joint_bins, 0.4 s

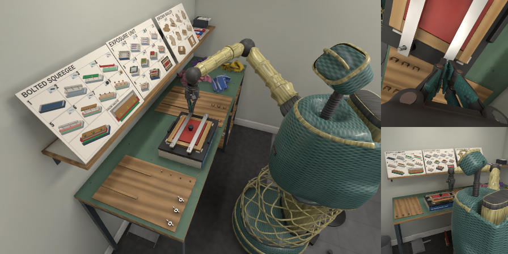R joints 127 57 60 113 -71 -84 -34, 662 -292 148, 0 0 -100, 100 -9 0, 3. Torso joints 492. Camera 602 747 937, 4 -74 -68, -100 -8 2

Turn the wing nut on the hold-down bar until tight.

133 127 122 128 130 131 232 1 128
